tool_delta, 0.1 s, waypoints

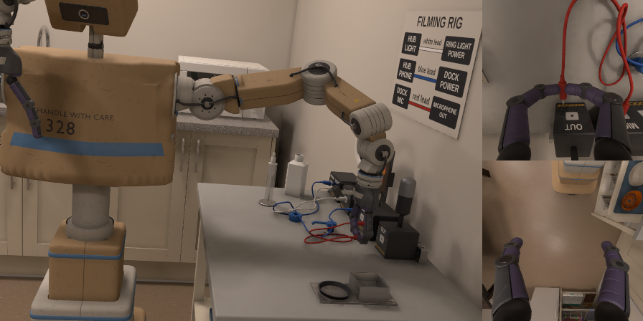R -421 236 918, 0 100 0, 99 0 13, 126, tips 0 -74 146, 0 74 147. L 343 494 1184, -1 100 0, -13 0 99, 4, tips 0 11 128, 0 -10 129. Base. Camera 533, 3 26 96, 99 -11 0

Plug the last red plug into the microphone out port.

R500500501 L479515505499499500496t500485490i500522484 B500500500
